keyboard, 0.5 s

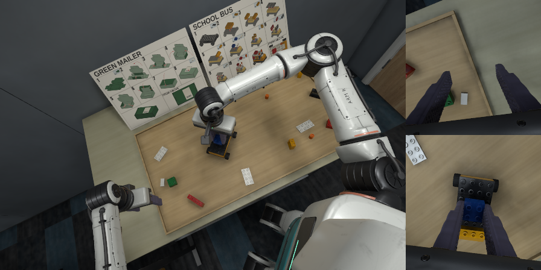R -64 706 293, 0 100 0, -93 0 36, 30. L -324 717 61, 0 100 0, -98 0 -22, 73. Base. Camera 811, -16 90 40, 98 17 0

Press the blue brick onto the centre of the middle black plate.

R> f19 w2 x30
